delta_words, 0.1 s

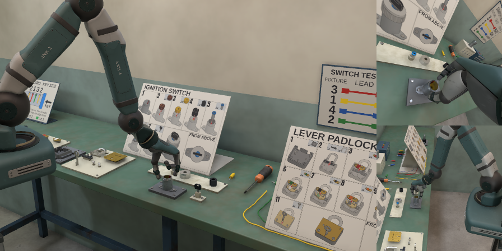R -74 584 1239, 0 100 3, 94 -1 35, 26, tips 15 19 125, 15 75 125, 6 44 74. Camera 650, 0 32 95, 100 1 0

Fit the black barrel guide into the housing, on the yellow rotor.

R right 9 up 11 away 1 tipnear 1 ccw 2 close 1t500500500i500500500m500500500
